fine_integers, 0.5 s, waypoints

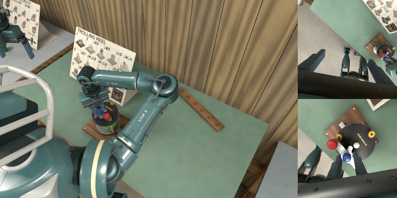R 370 -90 178, 0 0 -100, 56 -83 0, 29. L 438 208 415, -1 0 -100, 0 -100 0, 110. Base. Camera -223 -403 990, 64 9 -77, 11 -99 -3
36984,-9015,17820,29991,9267,33,2881,43810,20815,41485,31384,21,-79,11000,0,0,0

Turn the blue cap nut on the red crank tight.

36986,-9008,17740,20181,24014,-99,2881,43805,20830,41502,31387,22,-79,11000,9,-4,-1
